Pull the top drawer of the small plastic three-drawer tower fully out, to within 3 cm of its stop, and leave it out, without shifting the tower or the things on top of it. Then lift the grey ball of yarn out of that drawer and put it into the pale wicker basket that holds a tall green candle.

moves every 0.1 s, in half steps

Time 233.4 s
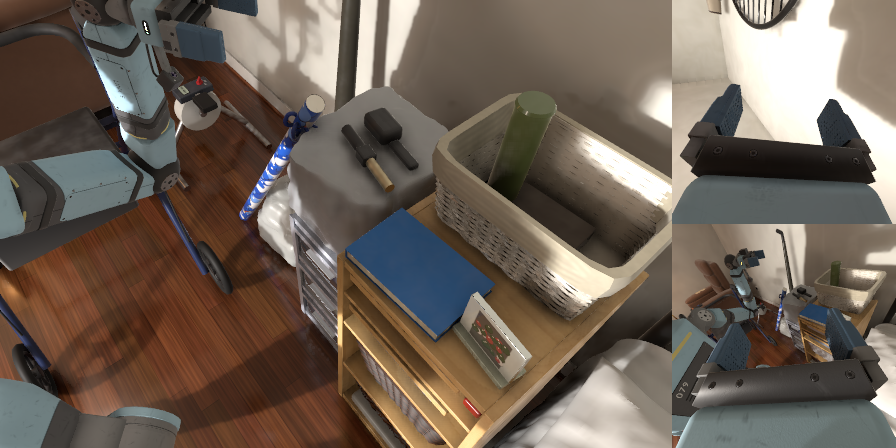C553 R490569235508507599599507492094e433635140 L470583390596507473527500596094e408677420

hold
L505510495498498498500
L517524490496496497500
L532544482493492493500
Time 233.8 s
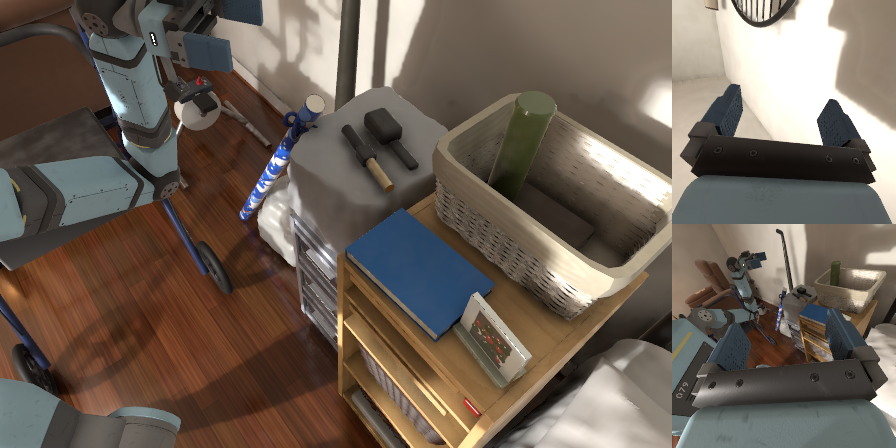C553 R490569235508507599599507492094e433635140 L473586388597504475525501597094e408680418

L543562474491488489500
L550574469488488485500
L550580469486488484500
L548584469484490482500
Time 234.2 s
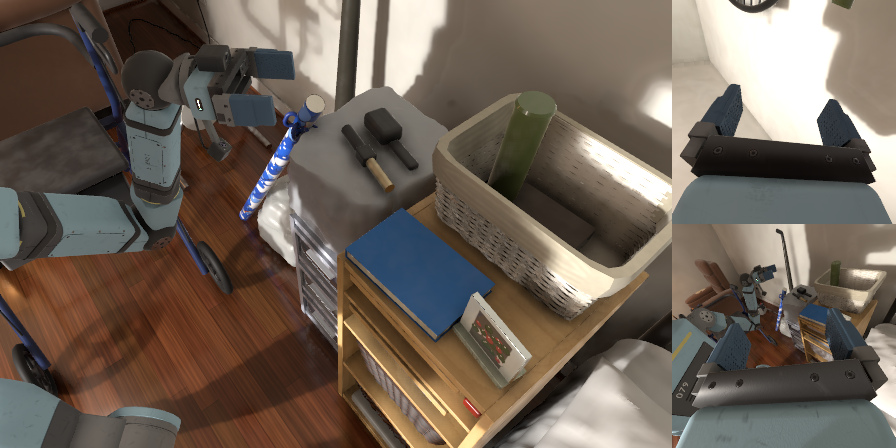C553 R490569235508507599599507492094e433635140 L484603382598492484517509598094e405698401

L544586468484492482500
L539590471482496482500
L531594476479500481487
L522598481478502483500
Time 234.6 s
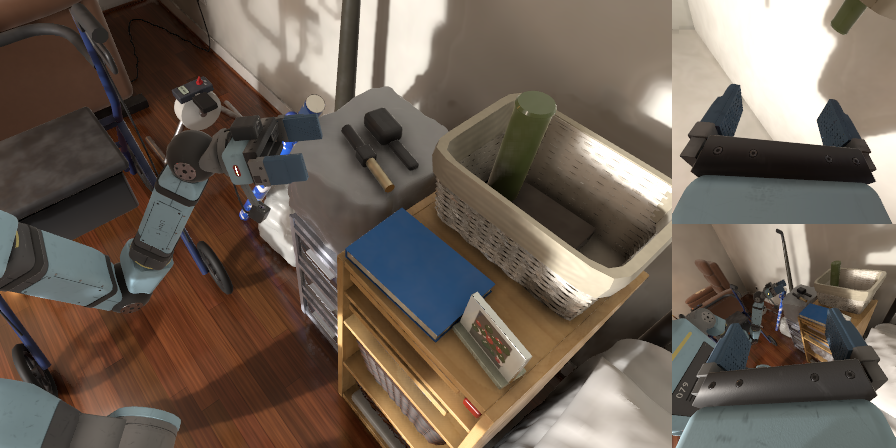C553 R490569235508507599599507492094e433635140 L492623376596476489517521596094e393716376

L514600486478506485476
L503602494476508487500e396522479
L494602501472510489490e389506516
L487602508471512494500
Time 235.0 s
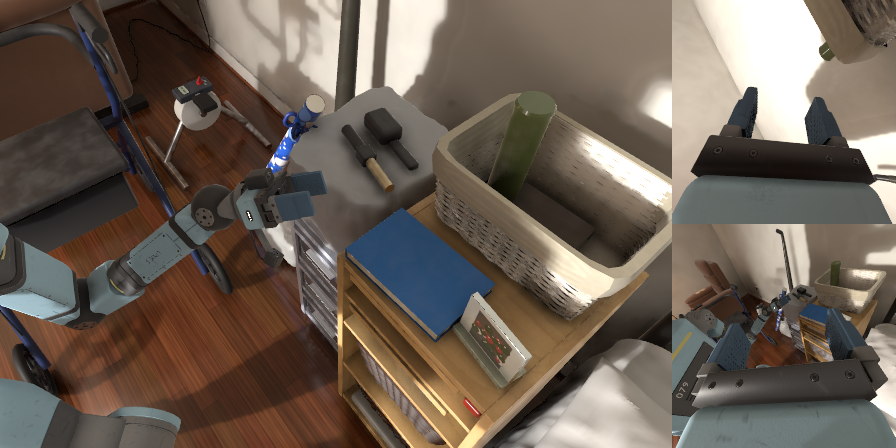C553 R490569235508507599599507492094e433635140 L492646375593465488525538589060e371721369

L484602514471512498491
L480602519470510502500
L477602523471508506492e411406665
L475602525469508508500e435394654
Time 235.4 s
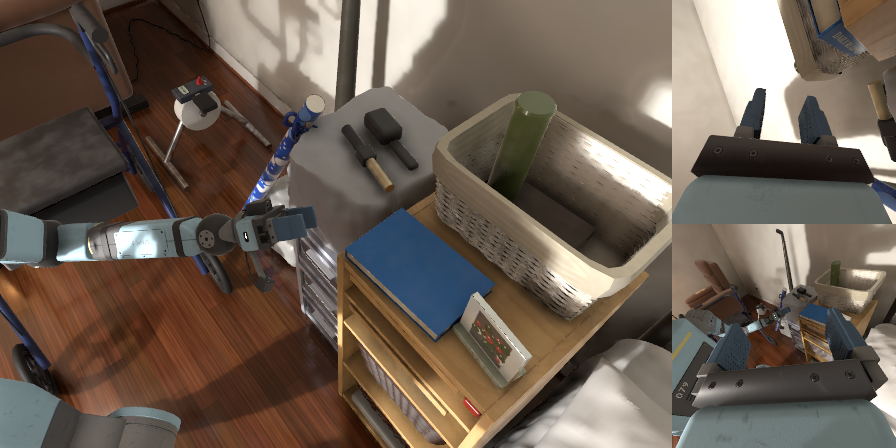C553 R490569235508507599599507492094e433635140 L487668379593465490530557576043e349708397

L473600526469506508491e457414604
L473598528469504510500e469444558
L476600529467502512500
L476600529468500514500
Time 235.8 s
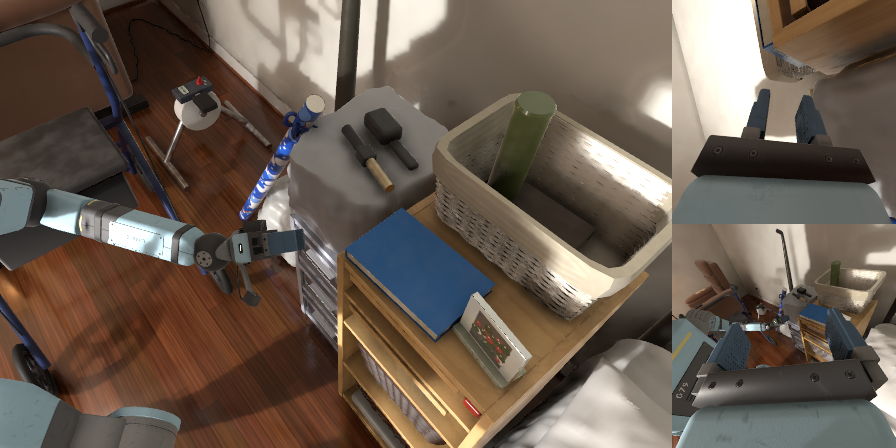C553 R490569235508507599599507492094e433635140 L482688385595470494527574561034e341694413

L476602529468500514500
L478602529468498514500
L478602529468496516500
L478600529468496516500
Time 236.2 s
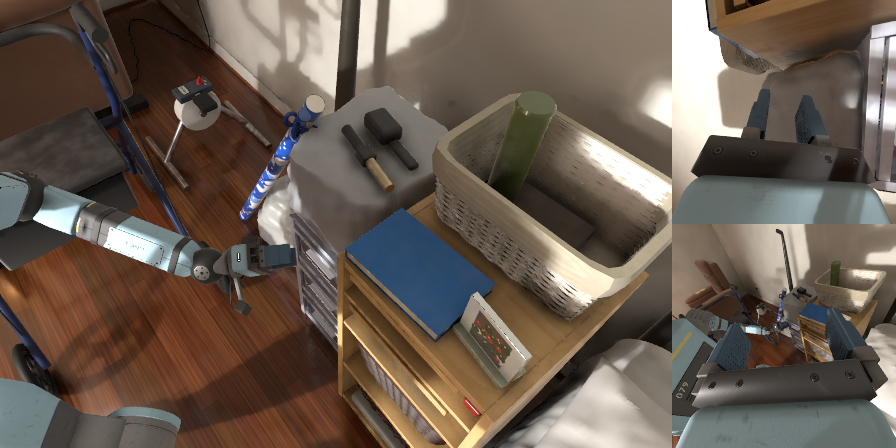C553 R490569235508507599599507492094e433635140 L476713392598482503516591538034e338691415

L480600529468496516500
L480600531468494516500e494510487
L480598529468492518500
L481594527470492518500
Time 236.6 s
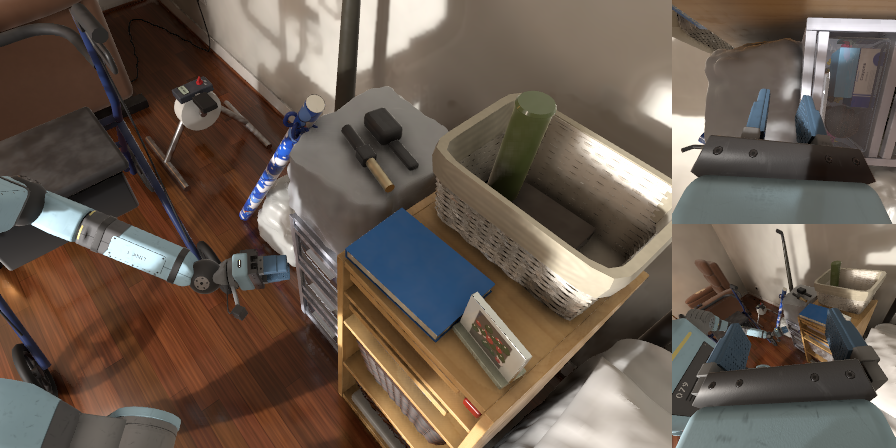C553 R490569235508507599599507492094e433635140 L471735398599496510502599515034e337692413

L485590524472492516500
L487574522477492513500
L490552513485494510500
L495528509491498505500
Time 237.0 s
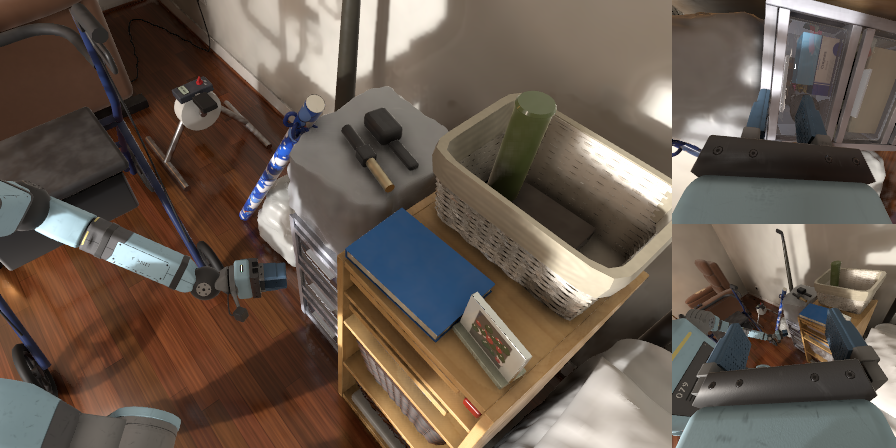C553 R490569235508507599599507492094e433635140 L469749402599506515494600500034e339694411

L499510504496500503500
hold
hold
L502500500500500500496
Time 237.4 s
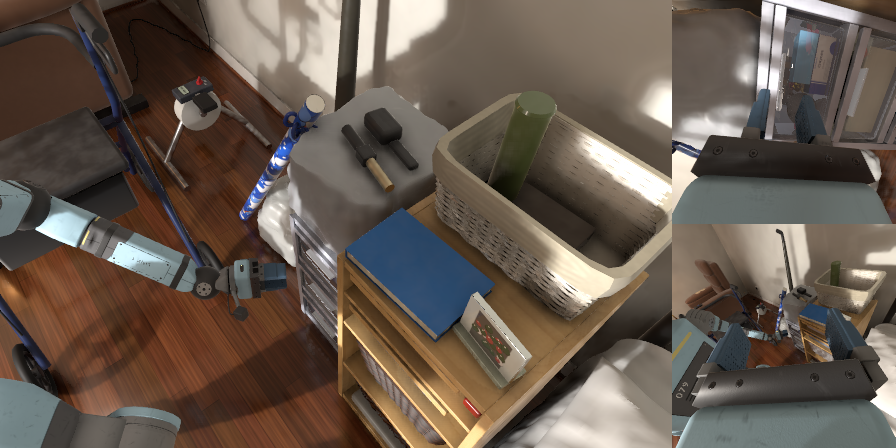C553 R490569235508507599599507492094e433635140 L469750403599507514493600499034e339694411

L509500507
L520502517
L534502530
L543502537
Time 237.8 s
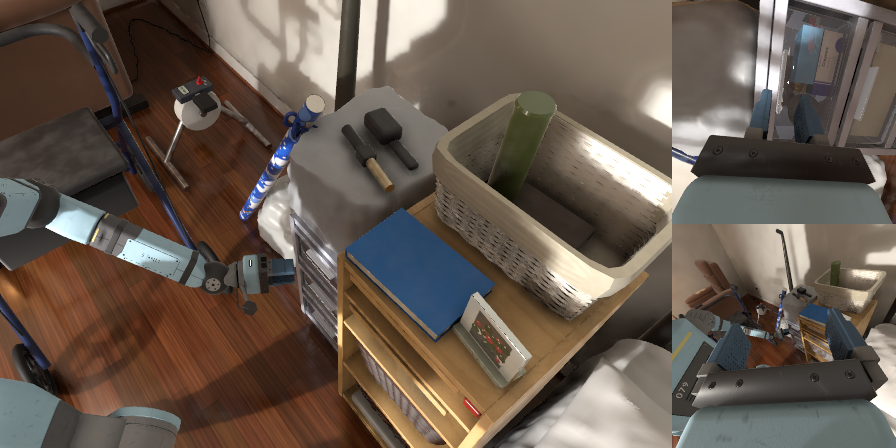C553 R490569235508507599599507492094e433635140 L474750407599507514494600499030e343694413

L543502539
L539502533
L530500526
L520500517
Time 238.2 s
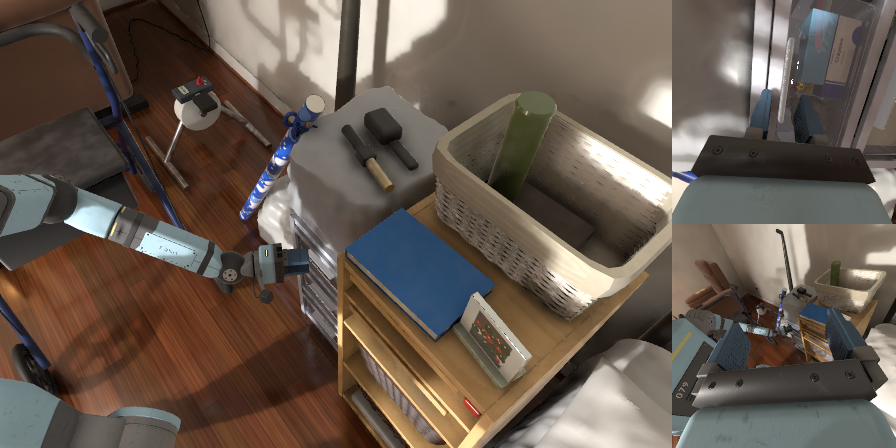C553 R490569235508507599599507492094e433635140 L482750414599507514494600499030e352694415

L511500511
L506500503500500500470
L504500499
L502500500
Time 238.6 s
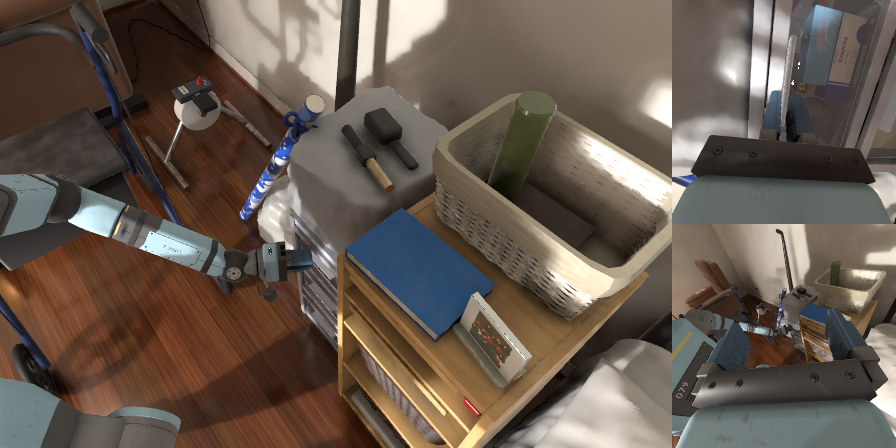C553 R490569235508507599599507492094e433635140 L484750415599507514494600499011e353694416

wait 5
L502498502
hold
L502496502
hold
hold
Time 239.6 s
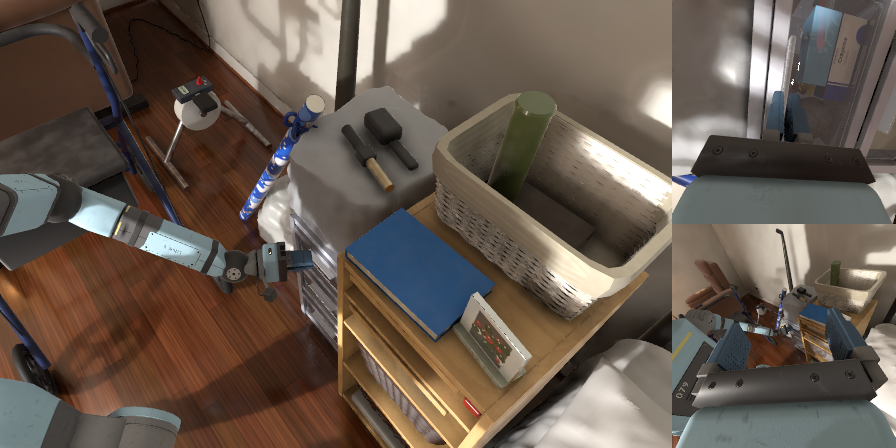C553 R490569235508507599599507492094e433635140 L484751415599506514494600498006e354694416

L489496491
L475496479
L457496465e451508480
L444496455e439508478
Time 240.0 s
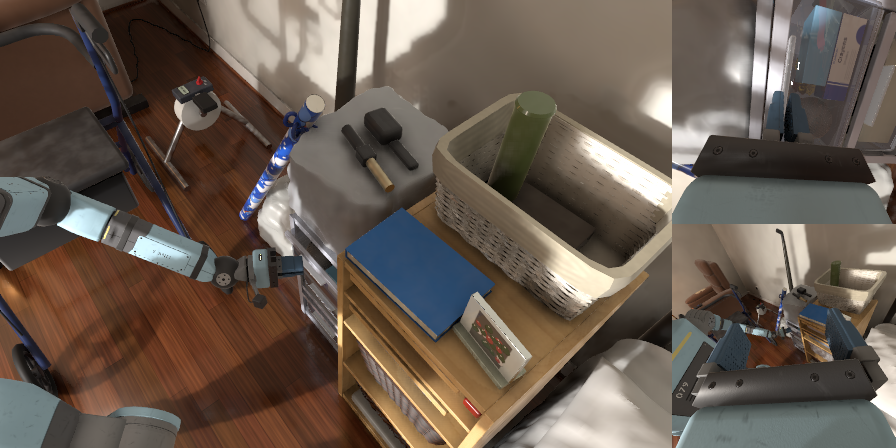C553 R490569235508507599599507492094e433635140 L477751409599506514494600498006e348695414

L432496446e435502478
L428496441e432496477
L425496439e434494474
L425496439e436494474
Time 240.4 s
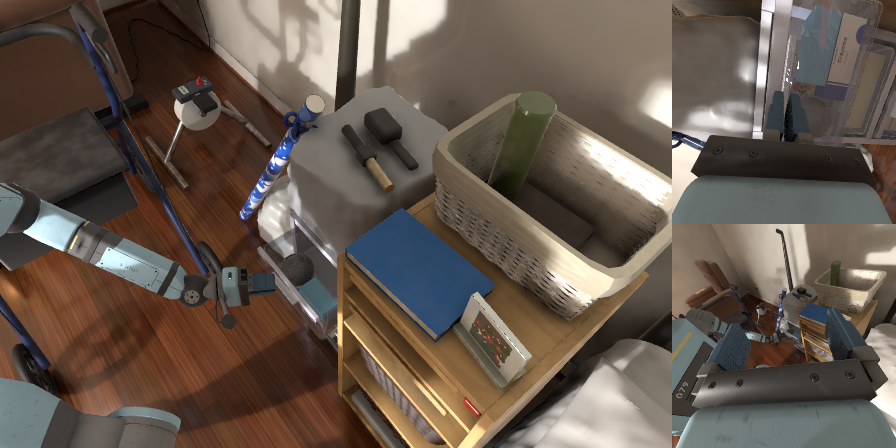C553 R490569235508507599599507492094e433635140 L460751397599506514494600498006e334694409

L425496437e438492476
L425496437
L427496439
L430496441
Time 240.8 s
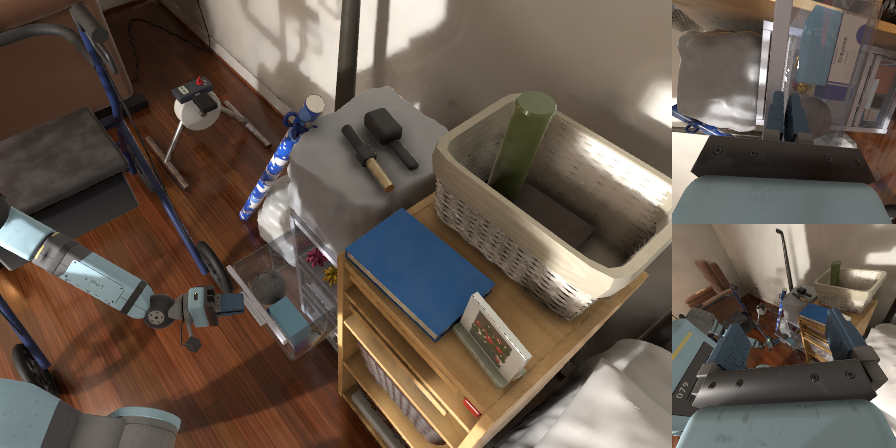C553 R490569235508507599599507492094e433635140 L444751384599506514494600498006e321692405

L436496446
L445496453
L461496465
L475496475
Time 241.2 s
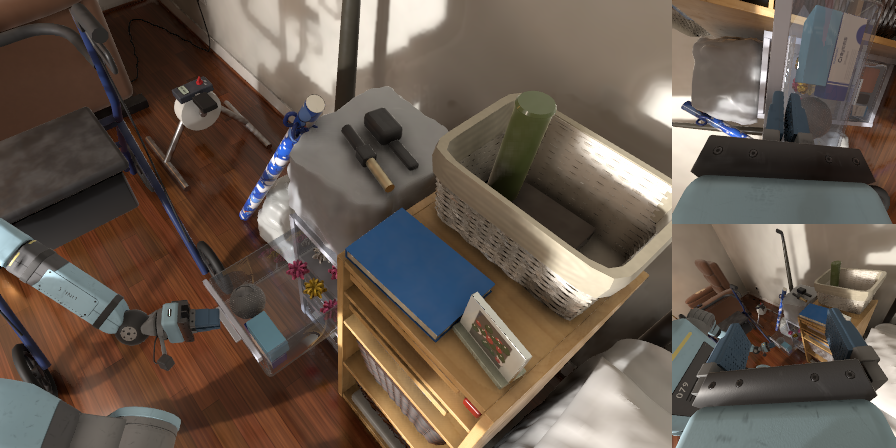C553 R490569235508507599599507492094e433635140 L433751375599506514494600498006e313689401

L490496485
hold
L502496498502500502500
hold
L502496498502500502522
hold
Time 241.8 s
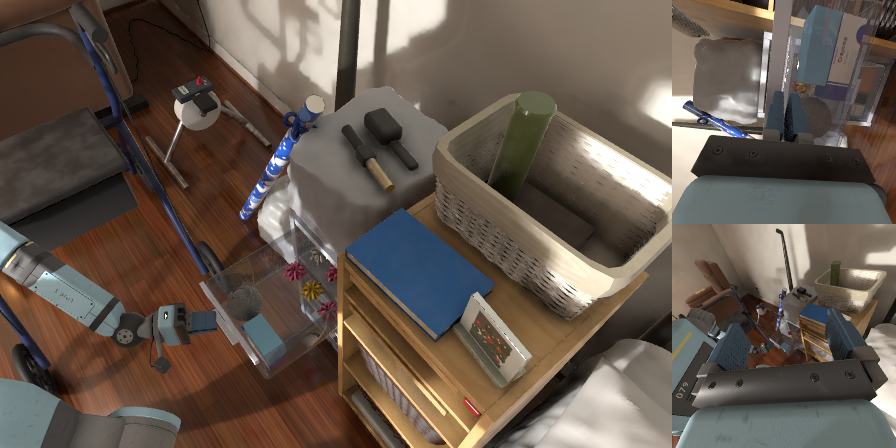C553 R490569235508507599599507492094e433635140 L432751374599506514494600498006e312689400

hold
hold
L496504501
L480500499
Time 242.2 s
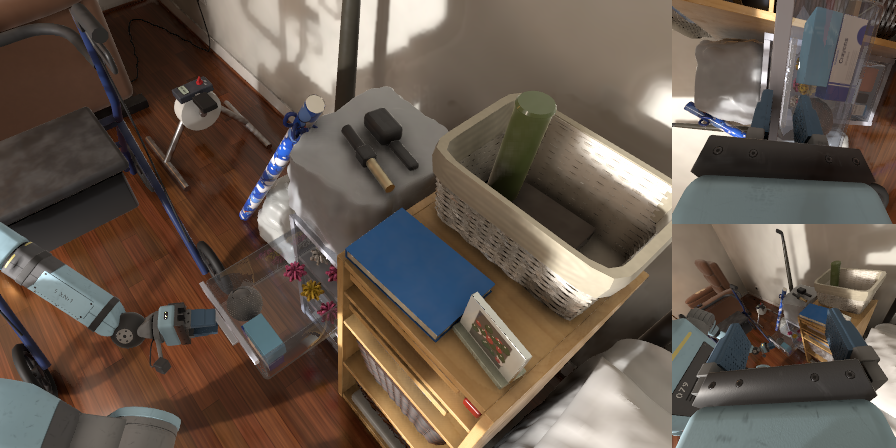C553 R490569235508507599599507492094e433635140 L432750374599507514494600499028e312689400

L465490494
L472458488496504501500
L491428479492508499500
L514418466484514500500e489468524
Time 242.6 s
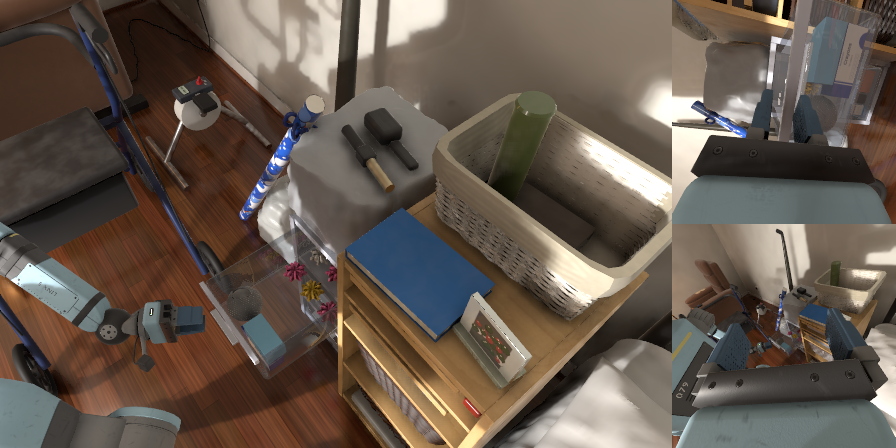C553 R490569235508507599599507492094e433635140 L427741371599507511493600496028e307682403

L532418453478520503500e503478526
L549420459477518509500e506494511
L555426473480512515506e501508492
L550444494486502518500e510512499
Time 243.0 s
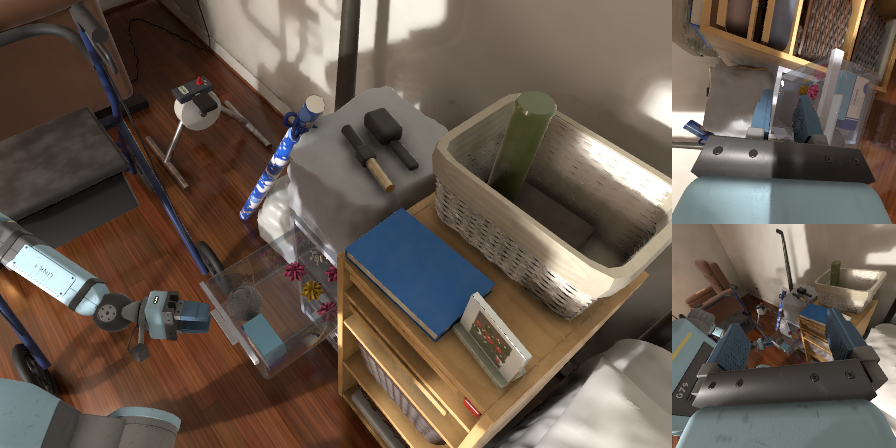C553 R490569235508507599599507492094e433635140 L436724363599515498485597481028e307680405

L542464511493494521500e544494545
L537482521495488525511e575476581
L534494532498484529500e586470584
L529500539498480531509
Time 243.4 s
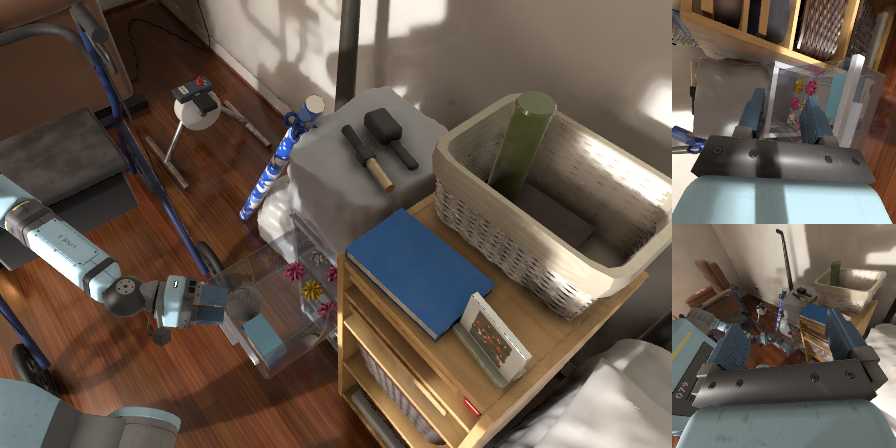C553 R490569235508507599599507492094e433635140 L445719367594533505470592476045e321677418

L524506541498478533500
L520512542496478531509
L520514544496478529500
L516514544496478529508
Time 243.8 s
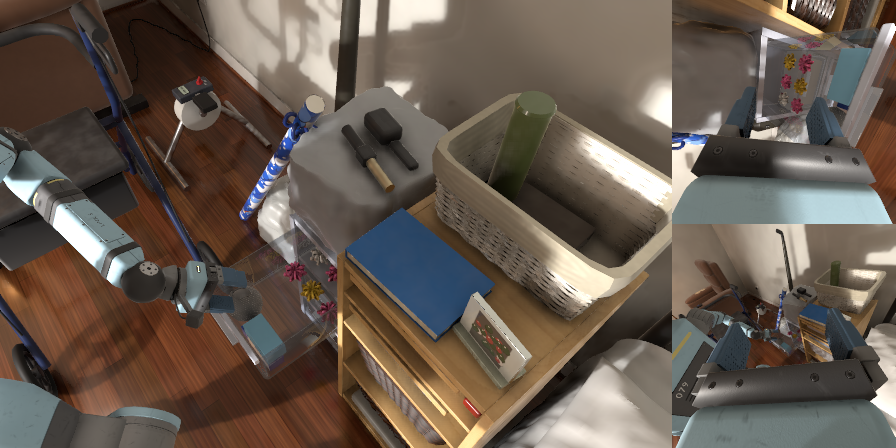C553 R490569235508507599599507492094e433635140 L450721377583553518454582467063e335673428

L512516543494480531500
L509518541492480531508
L509518541492480529500
L507518537490482530507
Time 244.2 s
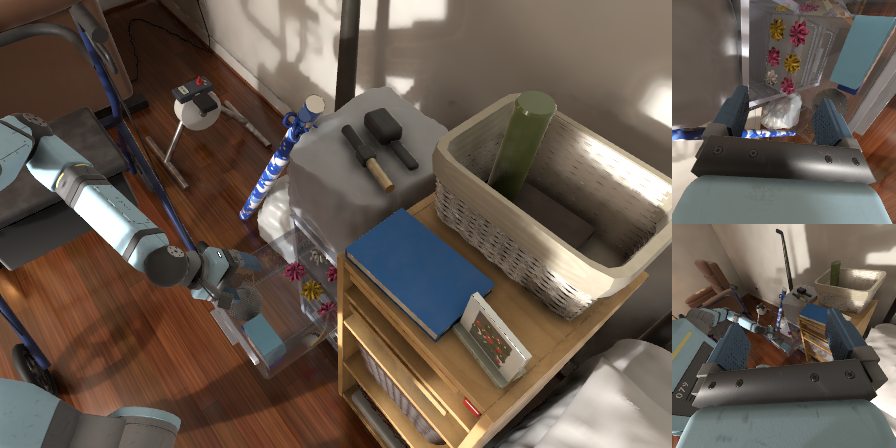C553 R490569235508507599599507492094e433635140 L452725386565572526442568455079e345669433

L503520536488484532500
L500520534488486532508
L500518530486488530500
L495518527484490530500
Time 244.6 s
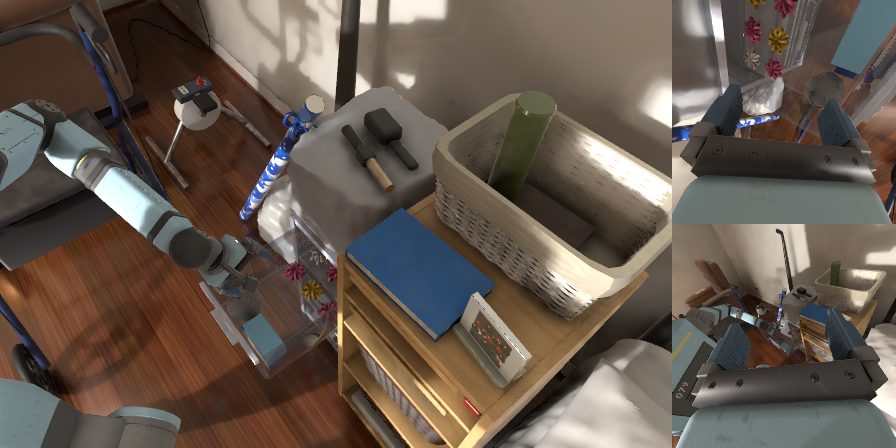C553 R490569235508507599599507492094e433635140 L452729393543587524434549443094e353664437

L493518523484492532500
L492516519482494533500
L492514515480498531500
L489512511480500529500
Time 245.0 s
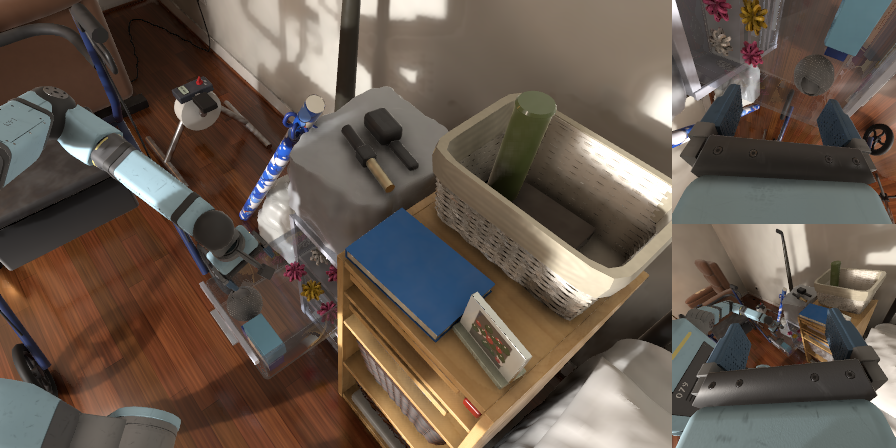C553 R490569235508507599599507492094e433635140 L451733398520597513428523435094e359658440

L487510508478502529500
L486510504478506529500
L486508502479508527500
L488504500483506522500
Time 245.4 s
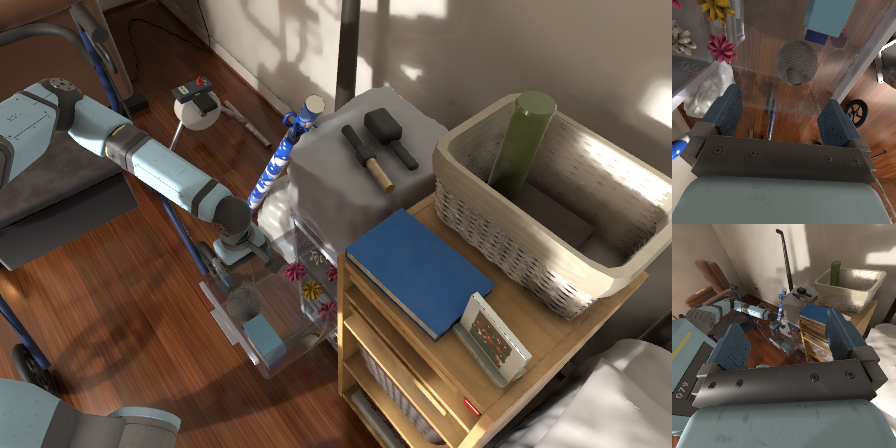C553 R490569235508507599599507492094e433635140 L448735399498600497423497436094e364655442

L490502499486506516500
L494502499491504509500
hold
hold
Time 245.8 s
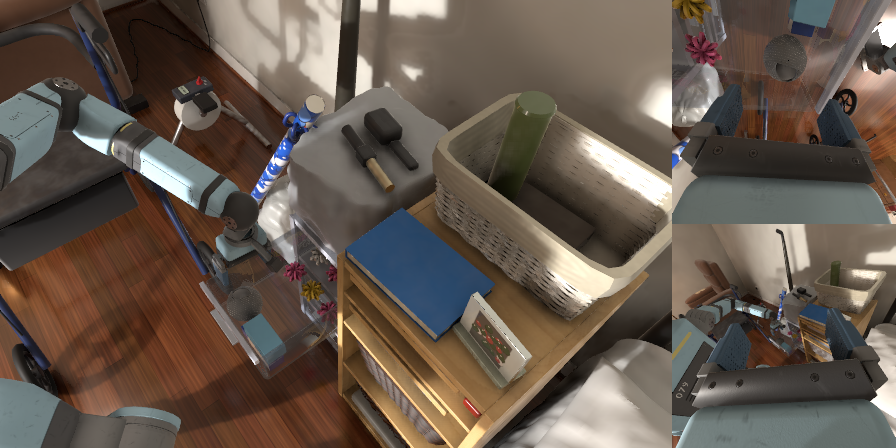C553 R490569235508507599599507492094e433635140 L446735399490599490422486439094e365655442

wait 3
L500502500
hold
L500502500
hold
hold
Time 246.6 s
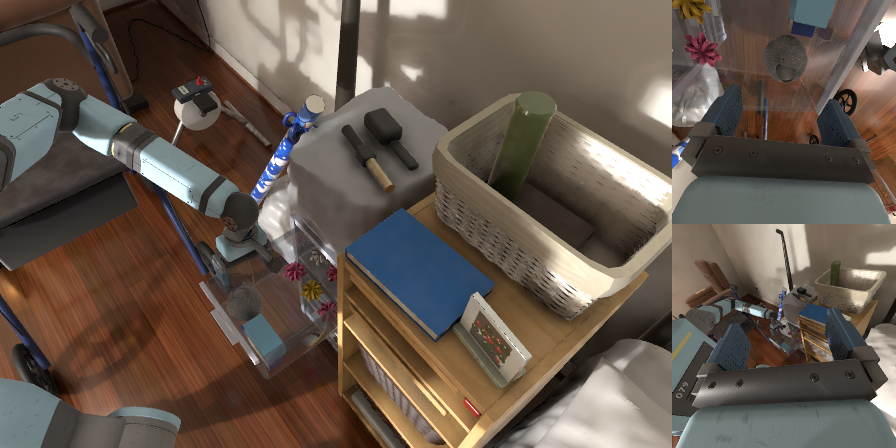C553 R490569235508507599599507492094e433635140 L446736399490599490422486439094e365655442

L498518498
L496540497
L493566495
L491582493
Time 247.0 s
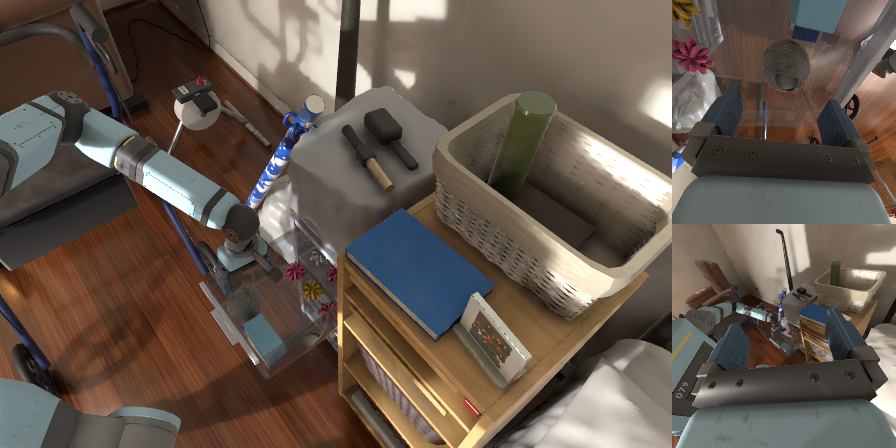C553 R490569235508507599599507492094e433635140 L446744398490599490422486439094e365661439

L491590491
L491588491
L491576493
L493560495
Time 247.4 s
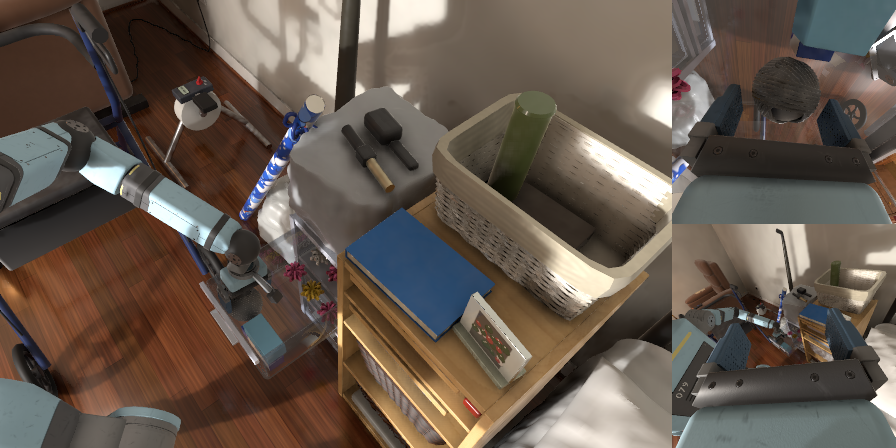C553 R490569235508507599599507492094e433635140 L443765396490599490422486439094e364674433

L494546497
L497536496
L498522498
L498510498500500500472
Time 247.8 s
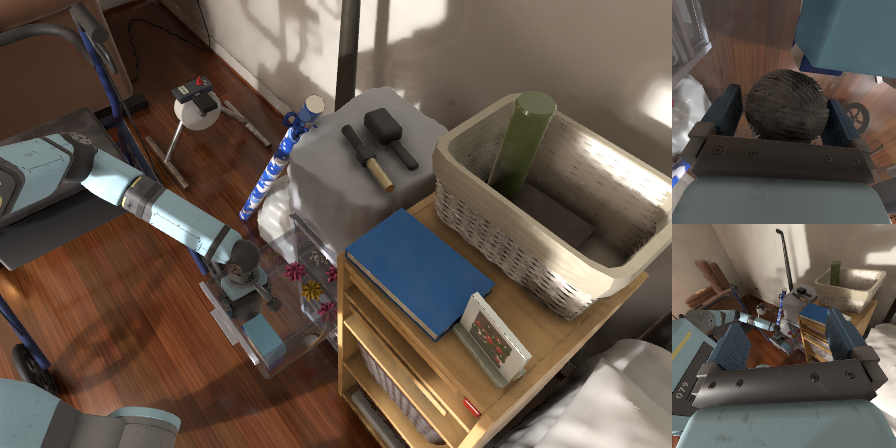C553 R490569235508507599599507492094e433635140 L443771395490599490422486439094e364679430

L500502500
hold
hold
L500500500
hold
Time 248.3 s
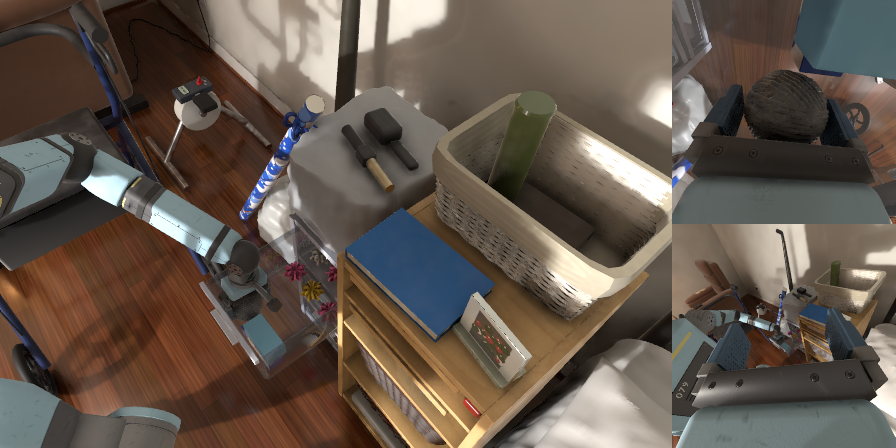C553 R490569235508507599599507492094e433635140 L443772395490599490422486439084e364679429

hold
hold
hold
hold
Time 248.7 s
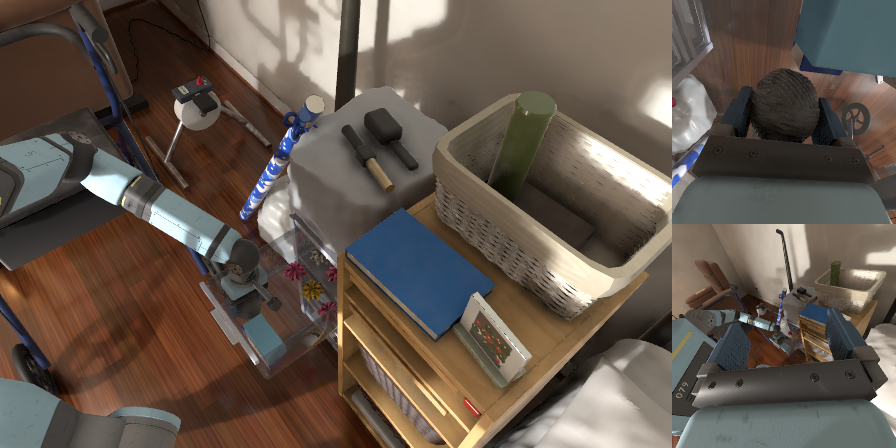C553 R490569235508507599599507492094e433635140 L443771395490599490422486439070e364679430

hold
hold
L502484502500500502497
L505462505
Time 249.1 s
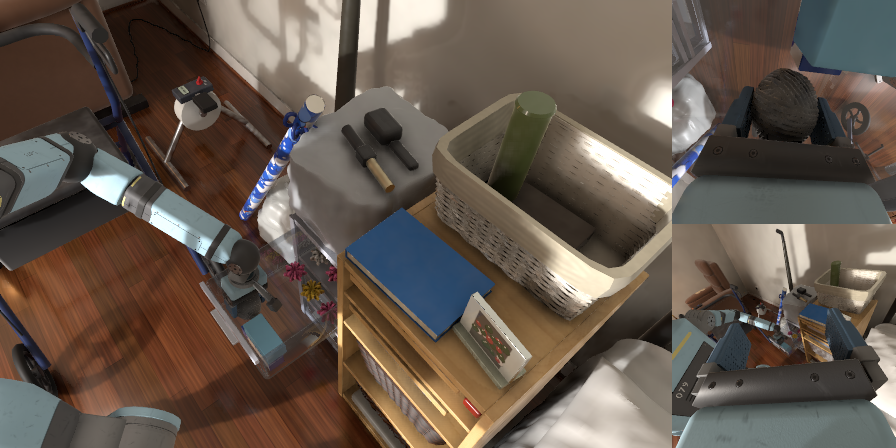C553 R490569235508507599599507492094e433635140 L443771395490599490422486439067e364678430

L507436507500500500497
L507416507e498450531
L509402509500500500497
L511400505500500498497
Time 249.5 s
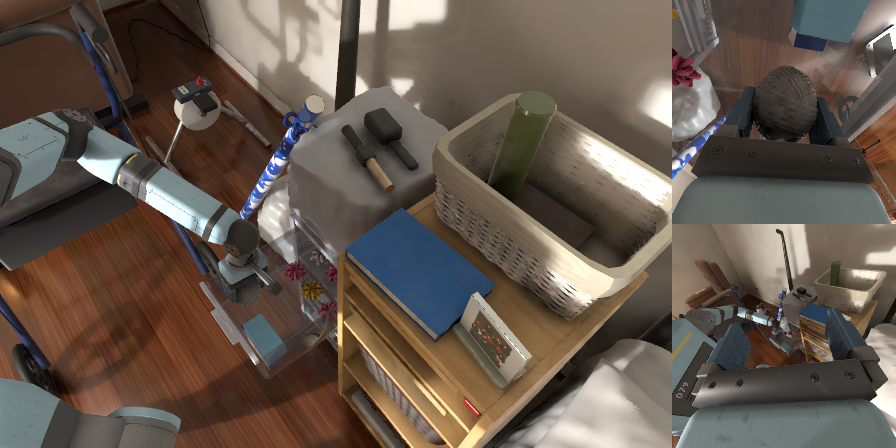C553 R490569235508507599599507492094e433635140 L445753397490599491422486439064e364667437

L514402486499498494497
L517408463497498490497
L521422441496498484497
L524434424497496478497
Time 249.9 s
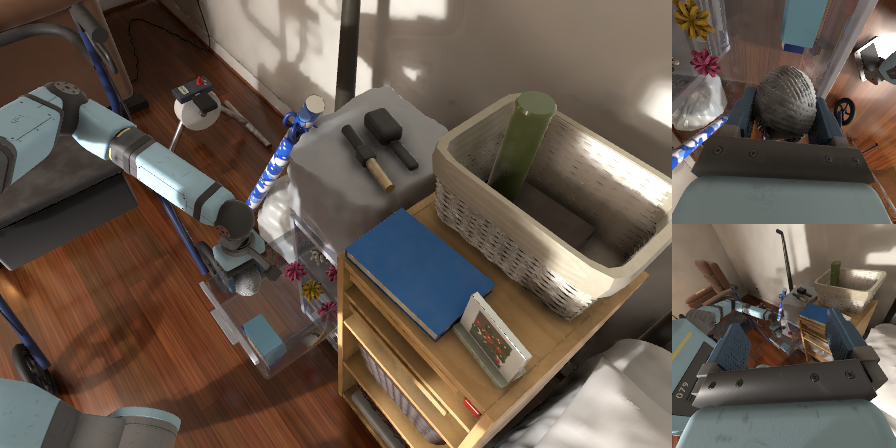C553 R490569235508507599599507492094e433635140 L448733390498599489422492438062e365657441

L528436420497496476497e505526489
L532434421497496478497
L537430427497496480497
L544428434497498480497
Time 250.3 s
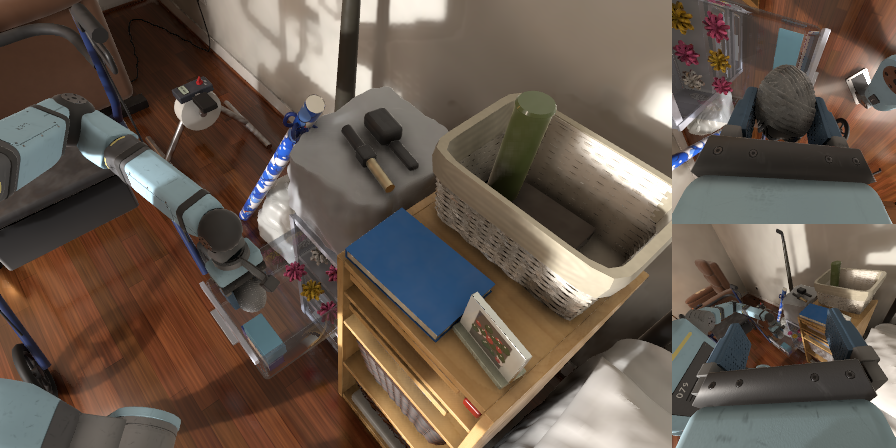C553 R490569235508507599599507492094e433635140 L454720374513598488424502436060e369663439

L547426439500498482497
L551424445500496482497
L556422452498498484497
L559422456498498486497
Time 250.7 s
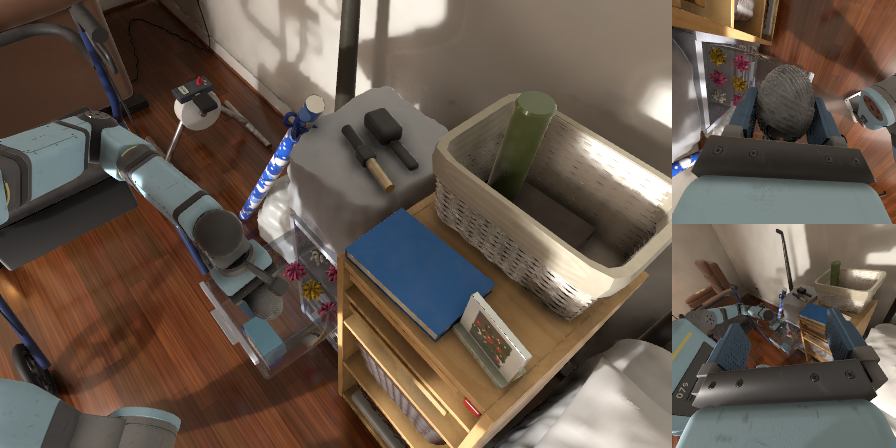C553 R490569235508507599599507492094e433635140 L466701360528595488426513434058e381670434

L564422463500498486497e574534464
L567420469500498486497e578528462
L567420475500498488497e582516461
L570422481501498490500
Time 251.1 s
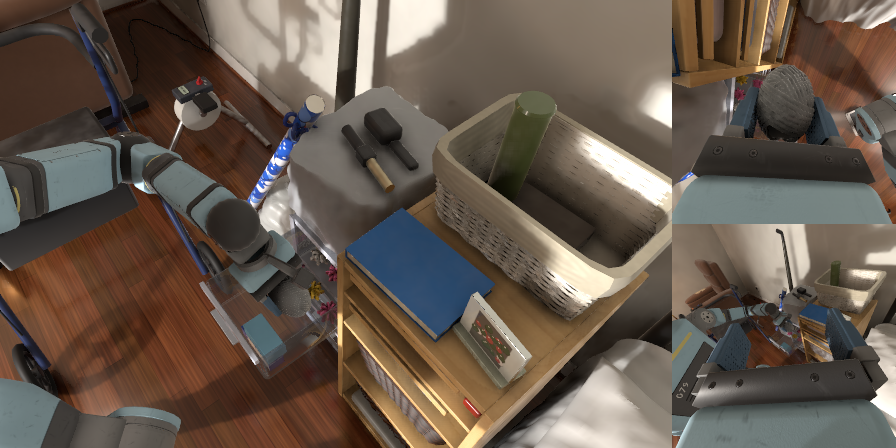C553 R490569235508507599599507492094e433635140 L481683353538592489429521433056e398676426

L573424486503498492497
L575426490503498492500
L578426494501500492497
L578426498501500494500
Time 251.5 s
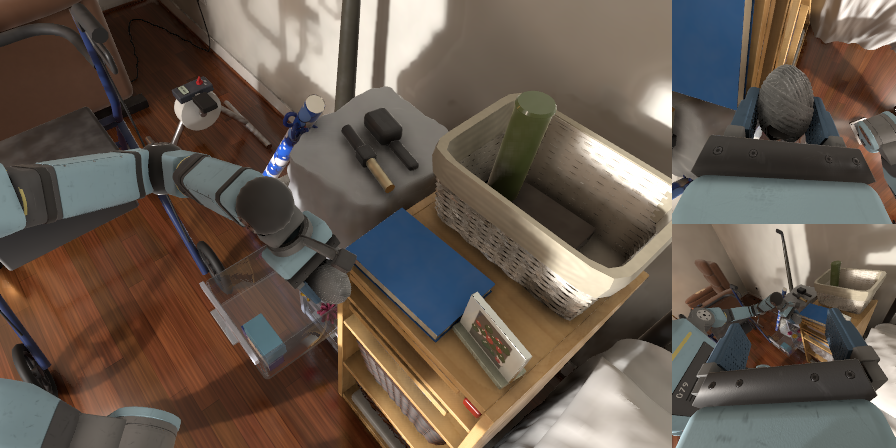C553 R490569235508507599599507492094e433635140 L497667351543590490431526432055e416674417

L579430502503498496497
L581432505503498496500
L582434509503498496497
L583434515503498496500
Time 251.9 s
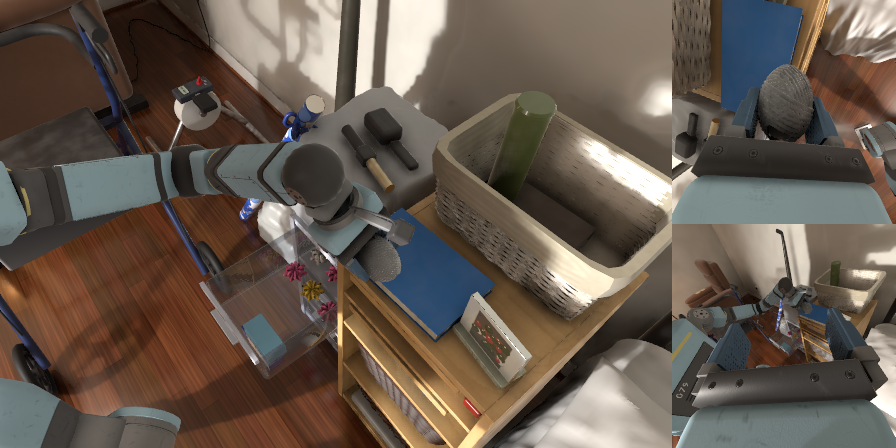C553 R490569235508507599599507492094e433635140 L515651352546589493433529432054e432667409

L585438517503500496497
L587442519504500497500
L588446523504498497497
L588448527504498497500
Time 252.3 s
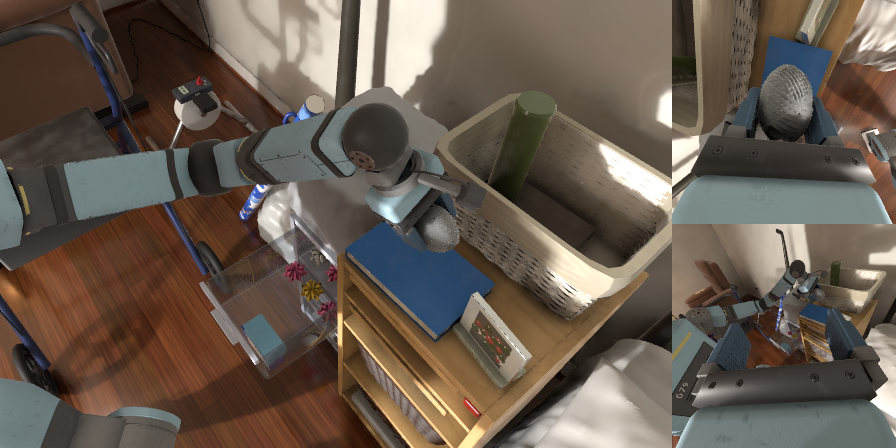C553 R490569235508507599599507492094e433635140 L534638356547588496433532433054e445657401

L591452530504498497500
L593458532506498497497
L593466534
L596470538504498499500
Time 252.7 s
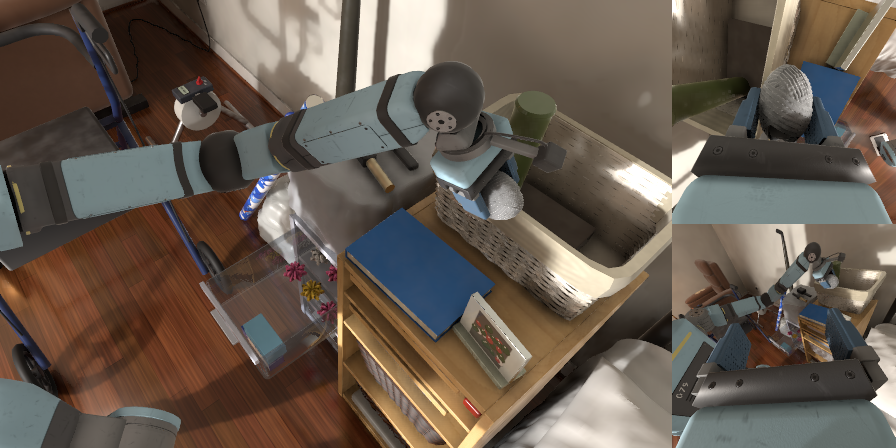C553 R490569235508507599599507492094e433635140 L555629362547588499434534433053e456644393

L596478540506498499497
L596488542506498497500
L590500543506496497500
L582510540506496497500
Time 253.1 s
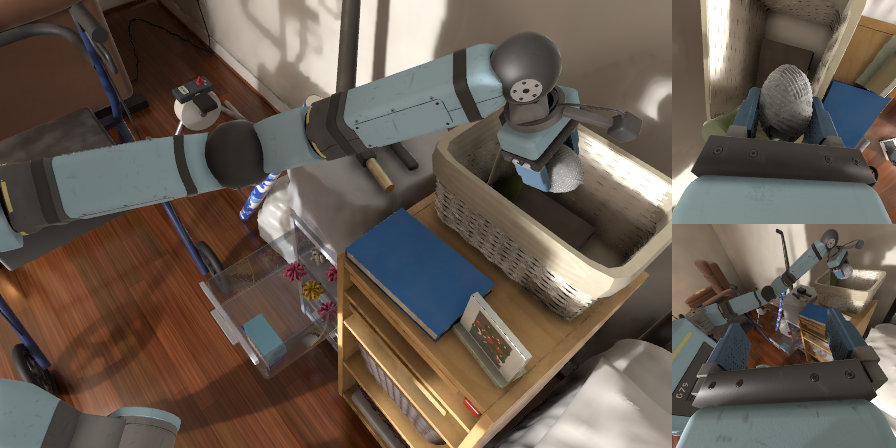C553 R490569235508507599599507492094e433635140 L576626371547588502435536433053e464628380

L562514530504496497497
L541512521504498497500
L520508512
L507504505
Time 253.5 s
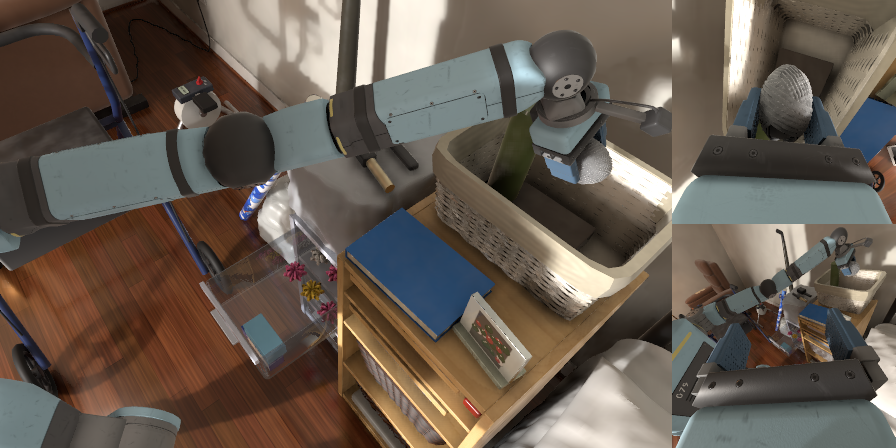C553 R490569235508507599599507492094e433635140 L585627376547588505436538433052e468617370

hold
L500504500500498500497
L500502500
L500500500500500500500
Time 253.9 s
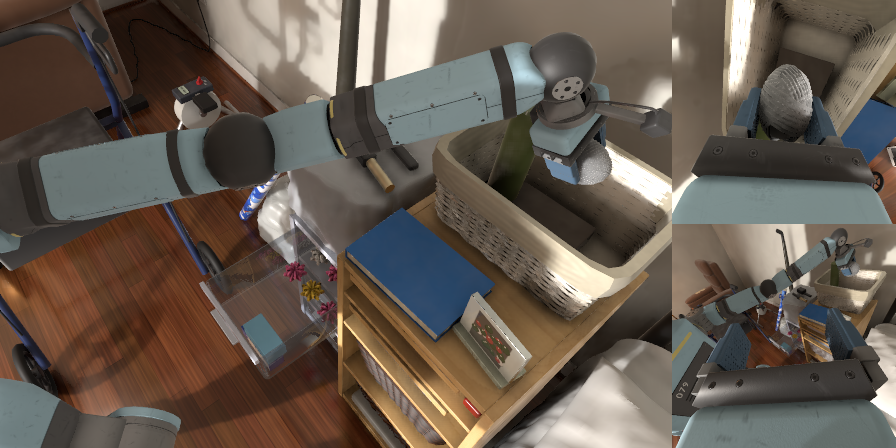C553 R490569235508507599599507492094e433635140 L585628376548588505437538433052e468617370

L502502500
L506516501
L510532501
L512554502
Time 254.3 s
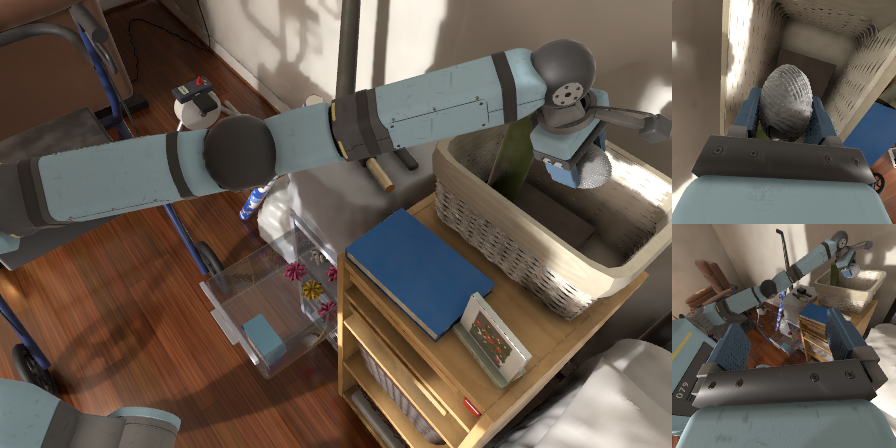C553 R490569235508507599599507492094e433635140 L586631376548588505437538433052e468617369

L514570502500500500497
L510580503
L506580501
L504578501
